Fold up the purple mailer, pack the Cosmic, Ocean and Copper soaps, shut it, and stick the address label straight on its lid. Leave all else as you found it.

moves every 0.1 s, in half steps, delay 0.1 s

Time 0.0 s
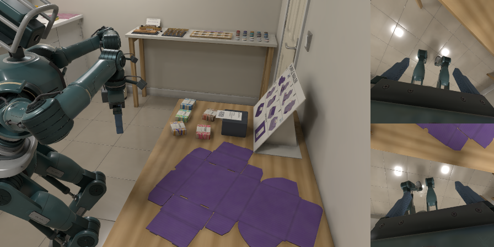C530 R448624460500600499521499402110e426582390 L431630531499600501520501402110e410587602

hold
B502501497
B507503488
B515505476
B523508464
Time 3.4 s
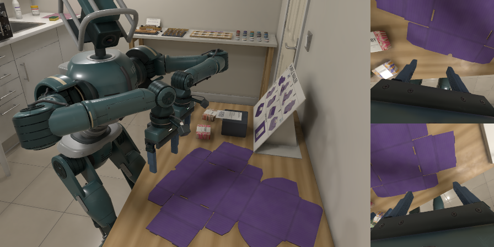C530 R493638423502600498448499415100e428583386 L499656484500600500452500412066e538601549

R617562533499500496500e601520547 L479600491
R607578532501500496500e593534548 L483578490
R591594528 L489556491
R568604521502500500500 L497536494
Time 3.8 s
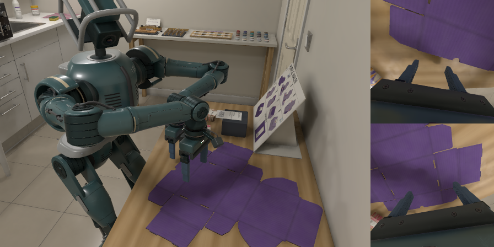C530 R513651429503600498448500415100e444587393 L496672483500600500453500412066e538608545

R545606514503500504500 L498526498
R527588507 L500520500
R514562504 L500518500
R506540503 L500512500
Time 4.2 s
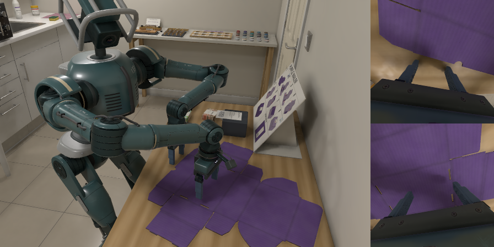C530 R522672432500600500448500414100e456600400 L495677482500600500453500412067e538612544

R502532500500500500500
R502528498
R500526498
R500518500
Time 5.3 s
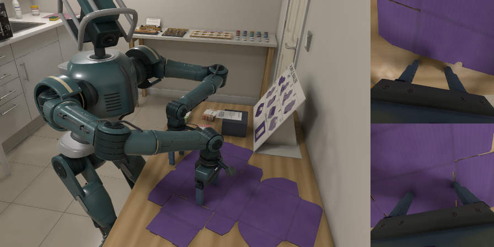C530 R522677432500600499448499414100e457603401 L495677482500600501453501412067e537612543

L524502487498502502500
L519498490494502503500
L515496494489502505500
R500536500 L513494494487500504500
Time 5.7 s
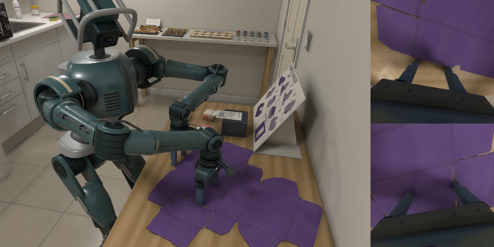C530 R522677432500600499448499415100e457603401 L498677481498600499452498412066e538612546

L513494494487498504500
L513496494492500503500
L513498492496504499500
L513500492498506498500
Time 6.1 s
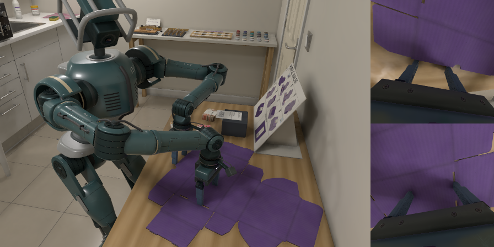C530 R522677432500600499448499415100e457603401 L498676481494600493450491414066e538613550

L513500492498506498500
L511498493496508498500e500490500
L509498495497510496500
L509490495492510485500
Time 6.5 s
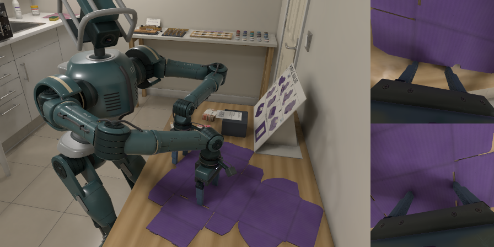C530 R522677432500600499447499415100e457603401 L499676481495600493445491417067e538612550

L511482493485506472496
L515474492482502463500
L520470488482500463489
L526466487482498463500
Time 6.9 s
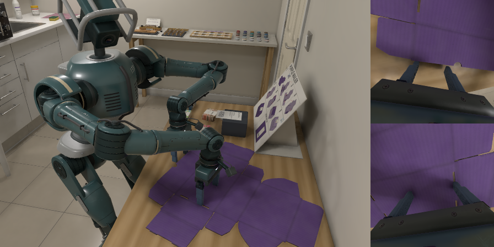C530 R522677432500600499447499415100e457603401 L500673481513598484442495419059e538608548

L534460486484498466487
L546460486491496473500
L555460483496496481480
L565470480497494490500
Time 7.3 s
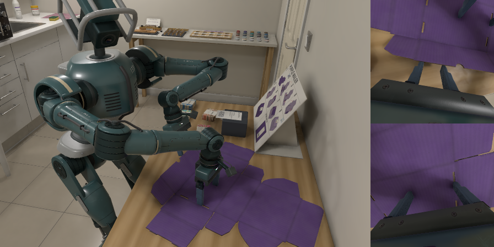C530 R522677432500600499447499415100e457603401 L506665479533592477443500418038e538603547

L570480475497492496500
L575494467493494491500
L574506461492498487500
L563518464493500489500
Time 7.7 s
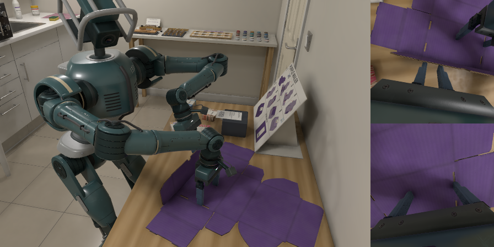C530 R522677432500600499447499415100e457603401 L519662474539589475447500415026e538603550

L548524472
L528518483
L513510494
hold
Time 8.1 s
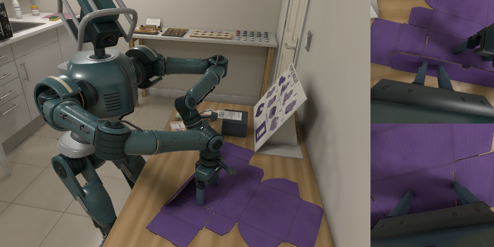C530 R522677432500600499447499415100e457603401 L526665469542587473447500415026e538604549

hold
L491486507503500506500
L482466516506496515503
L491450521507486523500
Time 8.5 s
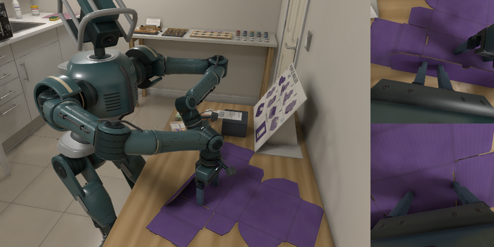C530 R522677432500600499447499415100e457603401 L525663470540588475447500415026e538602550

L507444523506472529500
L528452520504458533500
L547464512500446532500
L570486505497436526500e499494508
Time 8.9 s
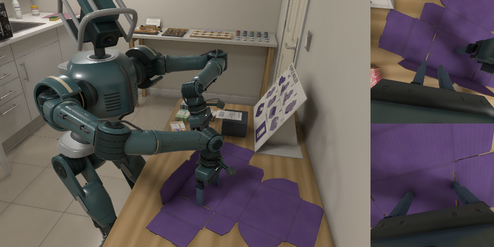C530 R522677432500600499447499415100e457603401 L528653475526596485468494405029e538598554

L587506499497430520500
L595518496498428518500
L597522496496428518500
L595520498496428516500
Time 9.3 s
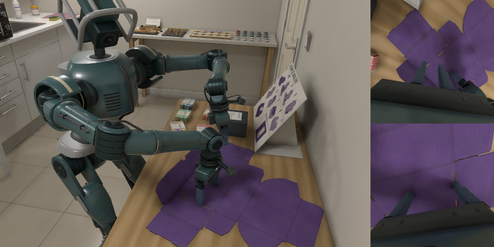C530 R522677432500600499447499415100e457603401 L542653475517598493513491401029e538599554

L593522502496426516500
L590524503496426516500
L588530503496428514500
L576546504498438512500
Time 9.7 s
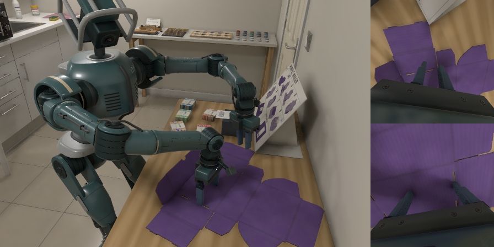C530 R522677432500600499447499415100e457603401 L561657475508600498562493422029e538603549

L558562501501448510500
L538572499501464508500
L525570497501476504500
L512554500502488502500
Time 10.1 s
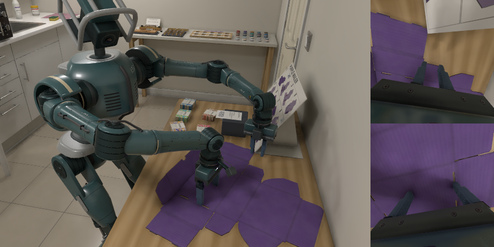C530 R522677432500600499447499415100e457603401 L573670476501600500588499453029e537610541

L506536499
L504528499
L502524496500500500500
L502516496
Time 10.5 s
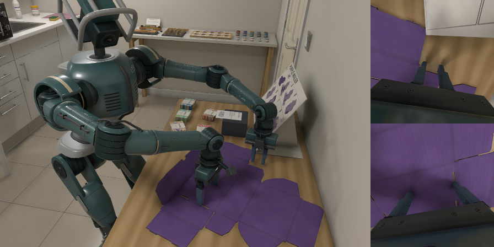C530 R522677432500600499447499415100e457603401 L574677476500600500590500456029e537613540

L502508498
hold
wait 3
L504504499
L504508499
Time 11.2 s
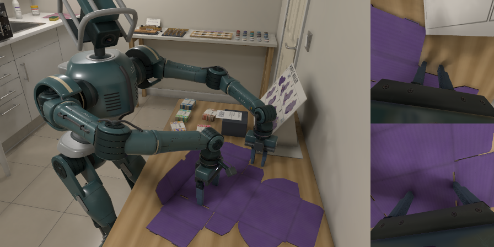C530 R522677432500600499447499415100e457603401 L574678476500600500590500456029e537613540

L504508497
hold
hold
L501506490
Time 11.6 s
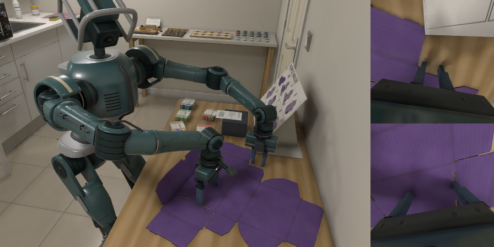C530 R522677432500600499447499415100e457603401 L574678476500600500590500456029e537613540

L496506483
L493504477
L495504479
L498502486503500506500
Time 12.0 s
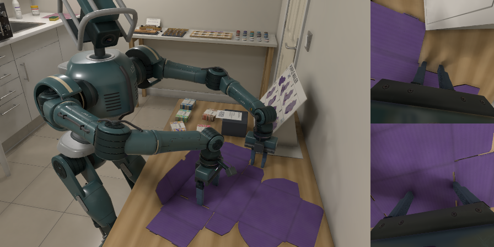C530 R522677432500600499447499415100e457603401 L573678473500600501590500456029e536613537

L500500486506502515500
L500498486510502519500
L500498486508502519500
L498500486504506513500
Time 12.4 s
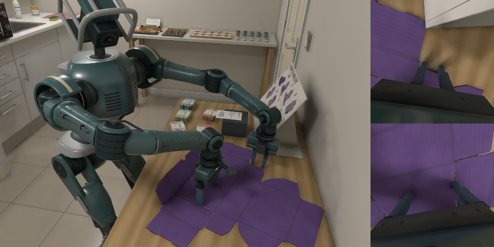C530 R522677432500600499447499415100e457603401 L573677473491599508589511456029e533613527

L498502486499512506500
L496502483496516503500
L498504486494518503500
L498504488494524501500
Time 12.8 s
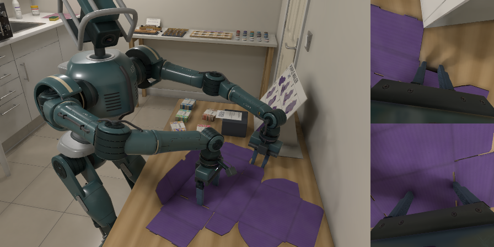C530 R522677432500600499447499415100e457603401 L573677473488599510584516448029e532613524

L499502490490530501493
L501494490486540498500
L501488490482548496500
L498484488480554495500
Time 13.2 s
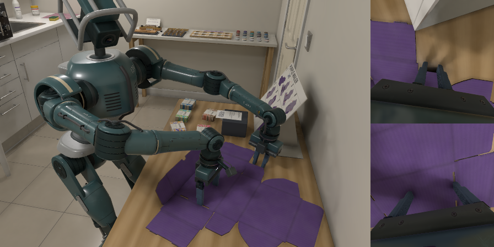C530 R522677432500600499447499415100e457603401 L575676472491599506571510430023e535612529

L498482486478558495500
L498482484478560495500
L498484482478560495500
L495486477478560495500
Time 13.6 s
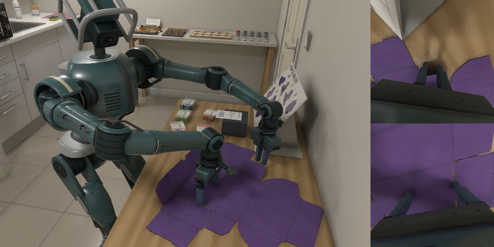C530 R522677432500600499447499415100e457603401 L576672471496600494539495408022e537611537

L493488475477560493500
L491490473477560491500
L491492473477558489500
L492488471475556487500
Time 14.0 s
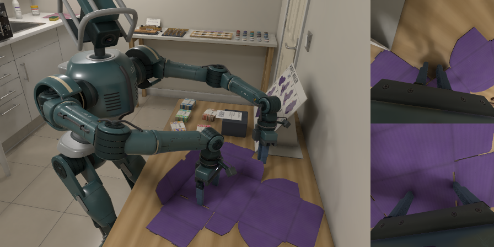C530 R522677432500600499447499415100e457603401 L574668467496598479498479402022e537612542

L488488468476554485500
L481488461482552486500
L471490456488550486500
L464498453498534488500
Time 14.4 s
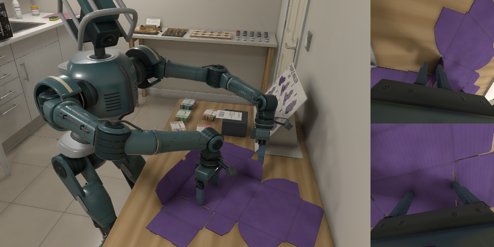C530 R522677432500600499447499415100e457603401 L571665460495594466460467415022e537614544

L461512455507516491500
L463530457522504487500
L469546462533500482500
L480552469533498482500
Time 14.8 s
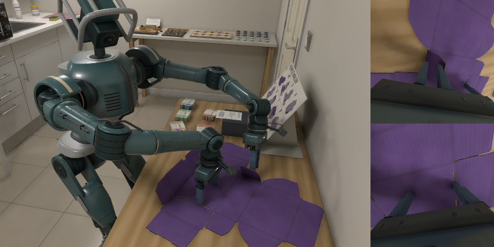C530 R522677432500600499447499415100e457603401 L563667452499596471448475419022e536613537

L491546479526498485500
L497528490515500492500
L501512494504500497500
hold
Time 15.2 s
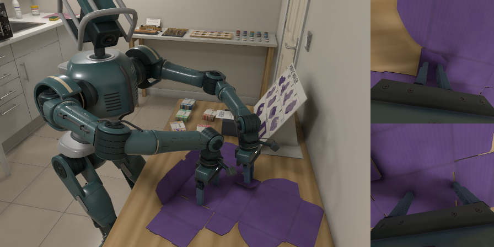C530 R522677432500600499447499415100e457603401 L560675448510599490446497416022e533613525

hold
L506484503504500502514
L509462505508500503500
L513442506508500503500
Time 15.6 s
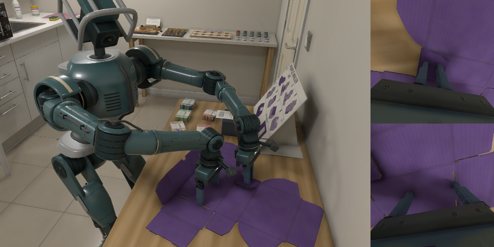C530 R522677432500600499447499415100e457603401 L560672448510599491447498416030e533611524

L513436508507500505500
L518446514
L522466517
L527490522
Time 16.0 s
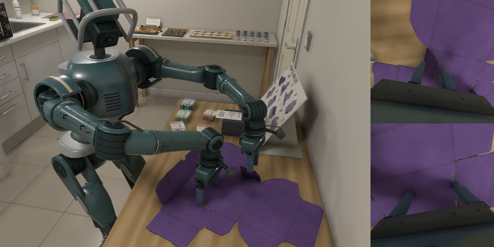C530 R522677432500600499447499415100e457603401 L563660451508600495447500415036e533605524

L528506520502500500492
L519530510502500502500
L512546500502500502492
L507552495502500502500
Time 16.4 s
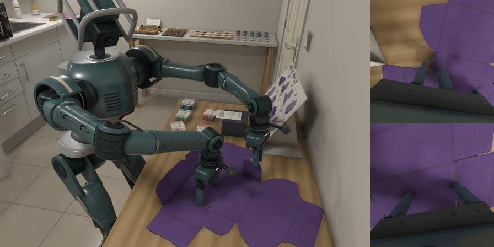C530 R522677432500600499447499415100e457603401 L567662454507600495447500415024e533607525

L503544494502500502496
L502528498
hold
L504506499
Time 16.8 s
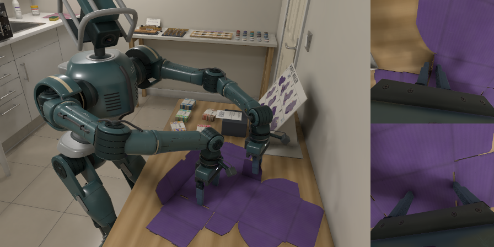C530 R522677432500600499447499415100e457603401 L567669453506600496447500415018e533609523

L504504499500500500492
hold
L502504498500500500496
hold
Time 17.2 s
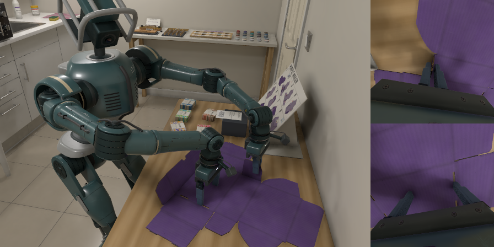C530 R522677432500600499447499415100e457603401 L567669454506600496447500415006e533609523

L504504499502500502497
hold
hold
L504504501500500500500
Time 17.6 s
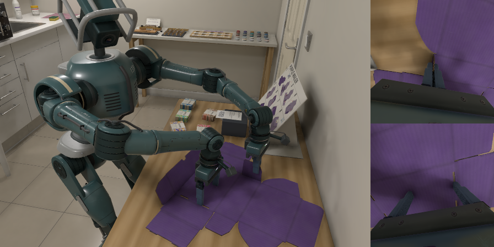C530 R522677432500600499447499415100e457603401 L567669453506600496446500416003e532610523

hold
hold
L498496504500500498500
L491490509
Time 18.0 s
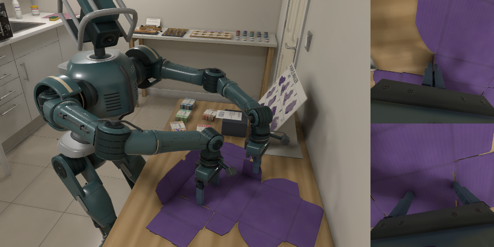C530 R522677432500600499447499415100e457603401 L567669453506600495446499416002e533609524

L482484512500500498500
L478480513500500500500
L474478513500502500500
L470480514500502500500
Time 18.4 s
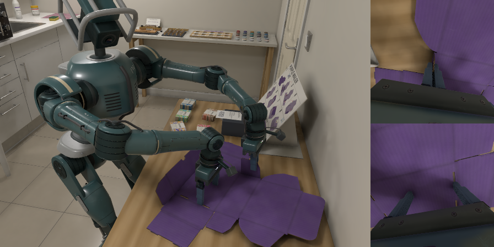C530 R522677432500600499449499414100e457603402 L564667456510599493448500415003e535608531

L459482519500502498500e509482539
L448486526498504498500e512480548
L442496529498504498500e510488550
L440508531498504500500e508498545
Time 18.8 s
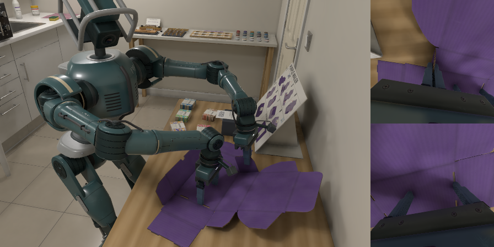C530 R522677433500600499450499413100e457603402 L558663461516598490448500414003e538605541

Re498516498 L440522529500504500500e503508539
L442536527502504500500
L451546522
L463556518503504506500
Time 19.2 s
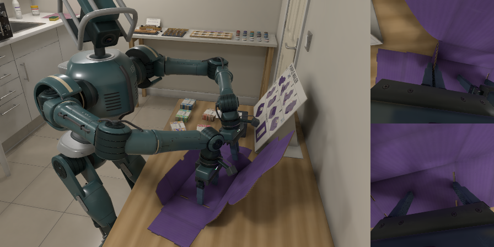C530 R522677433500600499450499413100e457603402 L548665466522597487448500415003e538606548

L481564508
L496572499505502509500
L505572493
L509568493
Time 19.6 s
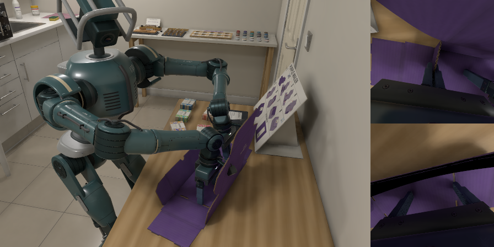C530 R522677433501600499449499414099e457603402 L545672468521597488447501415003e538609548

L509554495
L507542495501502508500
hold
hold
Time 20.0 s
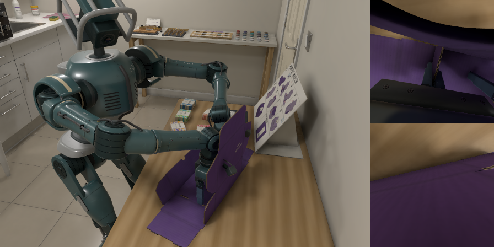C530 R522677432501600499448499414099e457603402 L545675468520597489447501415003e538611548

R495512495502500498481
R491488491501500496500
R488468484499500494500
R486452480499500492500
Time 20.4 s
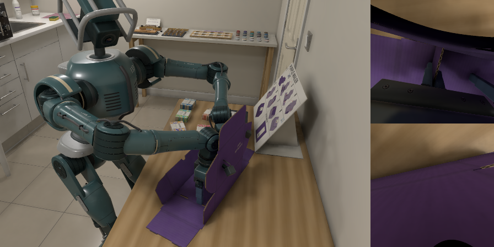C530 R521675431502600498449500414086e455600399 L545676467519598489447501416003e538611548

R477466459503500492500
R468482433505500493500e440484452
R459490410507500493500
R451490397509500491500
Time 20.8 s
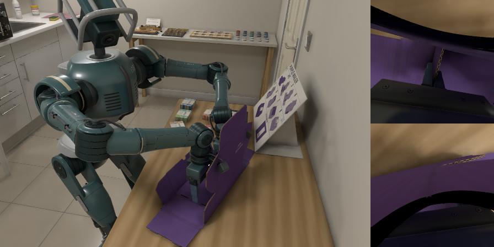C530 R515668421509600499449504414080e442597390 L545676467519598488446500416003e538611548

R447490390511500491500
R453492393509500491500
R474494400508500497500
R496496405510500501500
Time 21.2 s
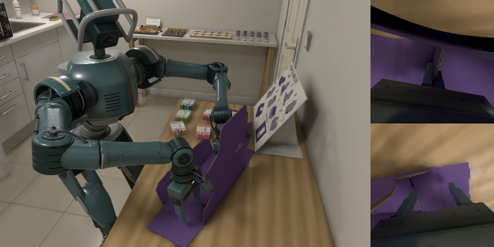C530 R504666400515599506449513415080e423599381 L545676467519598488447500416003e538611548

R524500418511498505500
R546502437509498507500
R559506463512498503500e567510525
R558510485514500500500
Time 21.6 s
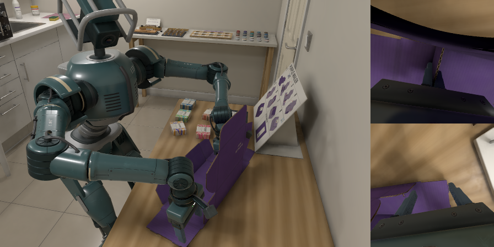C530 R509665384512598514450518415080e431601383 L545676467519598488447500415003e538611548

R547516510521500493500
R532522532524500483500
R507520537516506472500
R483516536502512466500
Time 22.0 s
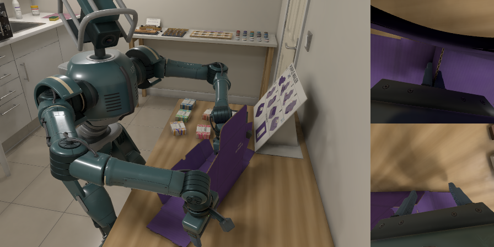C530 R517668388520594529452535419080e431607384 L545676467519598488447500416003e538611548

R466510532489518462500
R458510533481520461500
R460510543480516469500
R467512556484508484500
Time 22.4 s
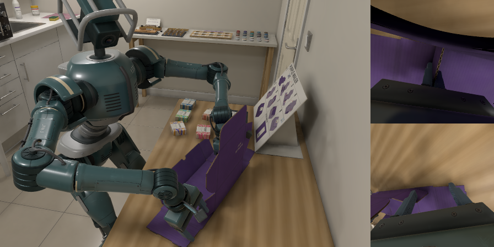C530 R510670394547587515452539422080e410606378 L545676467519598489447501416003e538611547

R484510564484502500500
R498506566480498514500
R516502565473496525500
R531502558468498530500e619468533
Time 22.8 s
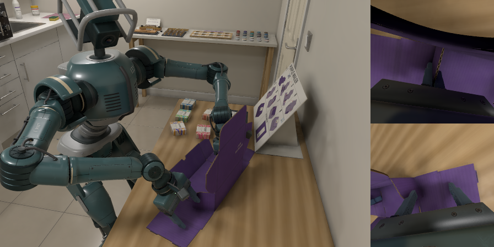C530 R507670407546589502451528418080e417603379 L545676467519598489447501415003e538611547

R548500550467500524500e625466546
R561502544470498514500
R560502522479500505500
R553500509488500498500
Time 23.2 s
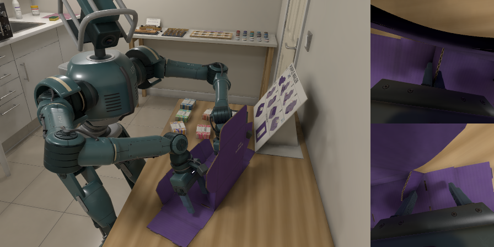C530 R517670417534593482449502414080e440599388 L546676467519598489447500415003e538611548

R534502502
R516502500
hold
hold
